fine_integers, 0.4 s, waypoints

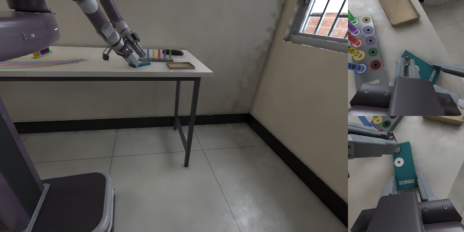R 395 394 821, 54 36 -76, 54 -84 -1, 49. L 451 458 852, 57 -41 -71, -57 -82 2, 13. Camera 360 -613 1075, 24 83 -51, 97 -24 6
39540,39392,82140,-26580,-7711,-9808,4948,45051,45806,85187,25873,-7929,10495,1276

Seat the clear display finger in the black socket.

39505,39364,82143,-26607,-7703,-9777,3936,45063,45795,84254,25947,-7931,10405,35
